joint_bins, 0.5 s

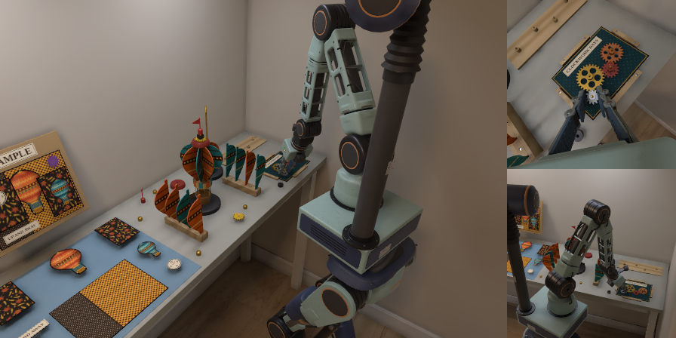R joints 17 32 -1 142 0 -25 2, 441 -137 33, 48 -17 -86, -33 -94 0, 24. Torso joints 377. Base. Camera -421 797 794, 64 -57 -52, -65 -76 3

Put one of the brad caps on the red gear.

93 98 102 119 155 193 119 45 128 128 128 128
